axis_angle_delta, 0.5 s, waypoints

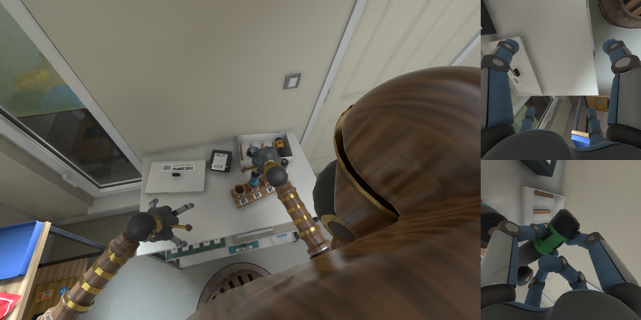R 519 -476 242, 74 -38 -56, 15 -71 69, 7, tips 0 -52 180, 22 2 179, 0 -26 114, -23 2 179. L 476 49 202, 30 -15 -94, -95 -7 -30, 195, tips 0 110 179, 110 0 179, 0 -110 179, -110 0 179. Base. Camera 92 -42 1050, 46 -33 -83, -58 -81 0

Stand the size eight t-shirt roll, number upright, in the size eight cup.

right position: -6.7 -2.0 -1.3; rotation: 0.58 -0.81 -0.12 34.5; gripper: 0.0; thumb: 0.0 0.4 -0.1; index: 0.0 -0.2 0.0; middle: 0.0 0.0 0.0; ring: 0.1 -0.2 0.0
left position: 0.0 0.0 0.0
base: 0.0 0.0 0.0
